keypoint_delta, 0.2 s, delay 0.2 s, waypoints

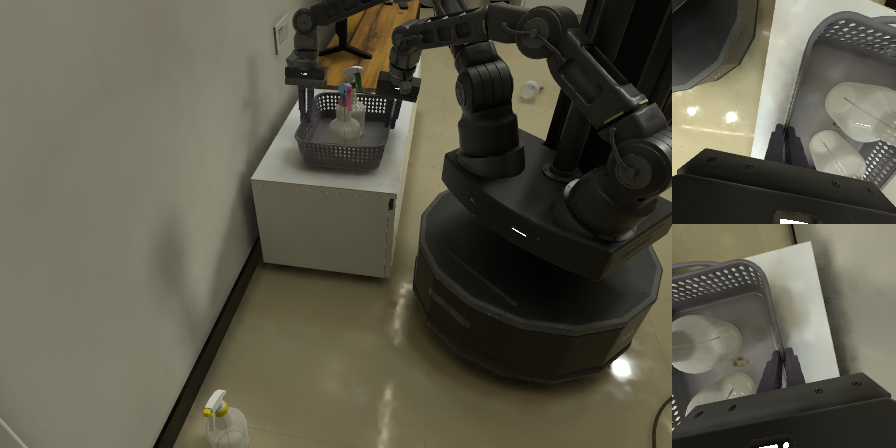R -98 641 1268, -5 98 -17, -98 -1 20, 9. L 142 639 1225, -10 98 19, -97 -14 19, 6. Camera 1072, -1 64 77, 100 2 0

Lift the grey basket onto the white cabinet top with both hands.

R501506499533503494455499509 L500508500461495507539506492
